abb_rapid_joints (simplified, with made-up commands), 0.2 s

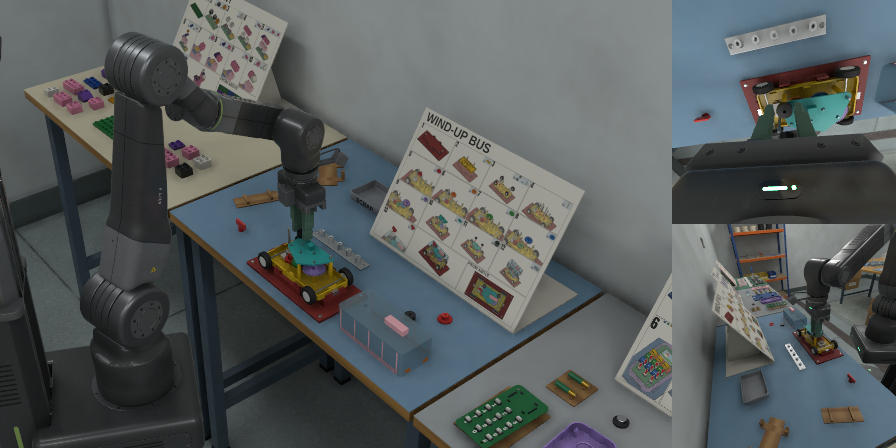R joints -37 21 97 0 61 -163, 420 193 896, 0 0 -100, 34 -94 0, 29. Torso joints 337. Base. Camera 130 -1336 1980, 19 80 -57, 97 -23 0
MoveAbsJ [-37.3,21.4,97.3,-0.1,61.2,-162.8], v10, fine, tool0;
g_MoveTo 28.7;
Set_torso [337.2];
Set_base [0.0,0.0,0.0];

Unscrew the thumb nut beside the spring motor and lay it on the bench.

MoveAbsJ [-37.0,19.9,95.2,0.4,65.2,-144.3], v50, fine, tool0;
